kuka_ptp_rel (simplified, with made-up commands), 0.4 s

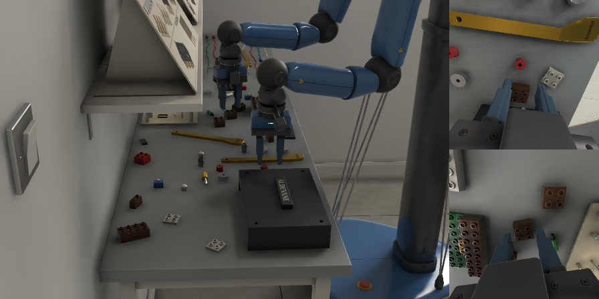R joints -21 17 83 0 -100 -86, 507 -51 826, 0 0 -100, 96 30 0, 38. L joints 21 2 102 1 -104 -114, 423 347 829, 0 -1 -100, -100 5 0, 38. Torso joints 707. Base. Camera 575 1743 1505, -3 -91 -42, -100 3 -1

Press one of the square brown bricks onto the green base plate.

R: PTP_REL {A1 -0.01, A2 -0.12, A3 0.21, A4 -0.02, A5 -0.06, A6 0.01}
L: PTP_REL {A1 2.49, A2 1.11, A3 -1.65, A4 -0.09, A5 0.54, A6 -2.68}
